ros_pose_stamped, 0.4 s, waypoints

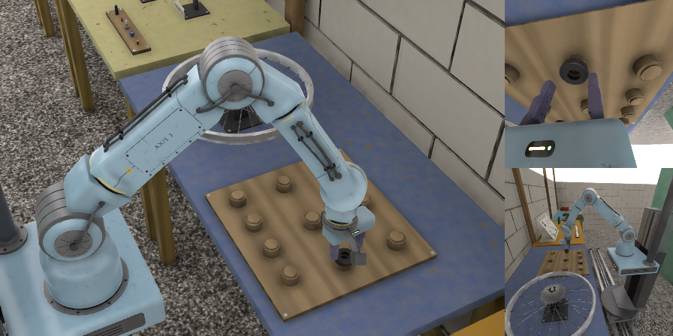R 547 -157 866, 0 0 -100, -100 -8 0, 53. Base. Camera -16 -909 1949, 33 66 -67, 89 -45 -1
pose: {position: {x: 0.5466, y: -0.1572, z: 0.8657}, orientation: {x: -0.734, y: 0.679, z: -0.001, w: 0.001}}
gripper: {position: 0.0531}
base: {forward: 0.0000, left: 0.0000, turn_left: 0.000}

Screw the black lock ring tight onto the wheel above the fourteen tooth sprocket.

pose: {position: {x: 0.5451, y: -0.1577, z: 0.8501}, orientation: {x: -0.734, y: 0.679, z: 0.000, w: 0.001}}
base: {forward: 0.0000, left: 0.0001, turn_left: 0.000}
